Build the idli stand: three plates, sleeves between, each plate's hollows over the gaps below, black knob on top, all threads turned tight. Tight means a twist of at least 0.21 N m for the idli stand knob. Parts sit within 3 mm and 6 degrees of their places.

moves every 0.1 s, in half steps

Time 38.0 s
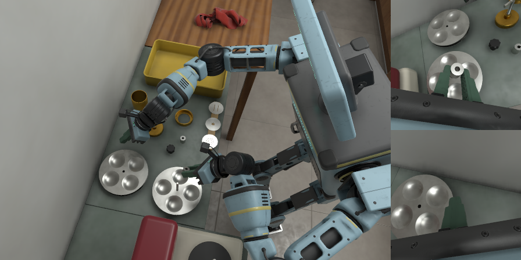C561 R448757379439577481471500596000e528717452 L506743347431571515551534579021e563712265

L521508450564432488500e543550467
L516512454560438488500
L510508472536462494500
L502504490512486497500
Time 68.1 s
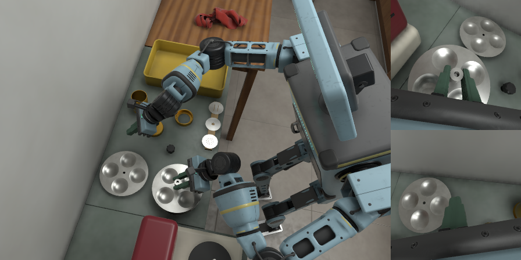C561 R455748384437577488481500598000e528714457 L497752341430571494492501600021e563722272

L498506501502496499500
L498504501502494499500
hold
L499506503500504500500
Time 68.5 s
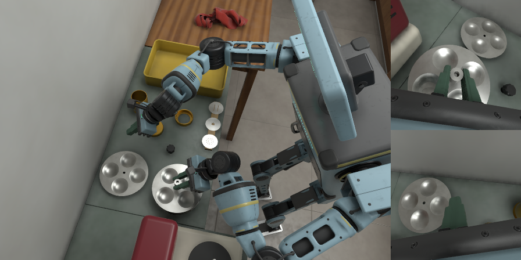C561 R455748384437577488481500598000e528714457 L497752341430571492489500599021e562723273

L500504504500508500500
hold
L501506502501498497500
L500506504501494497500
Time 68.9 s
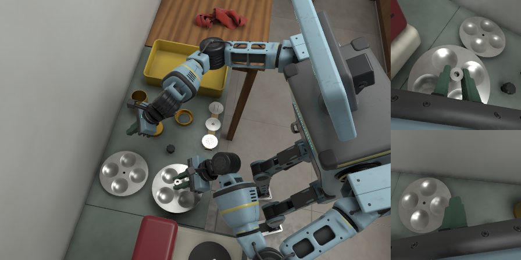C561 R455748384437577488481500598000e528714457 L497752341430571493491500600021e563723272

L502504504
L503504503500502500500
L503504501500508500500
L501506502
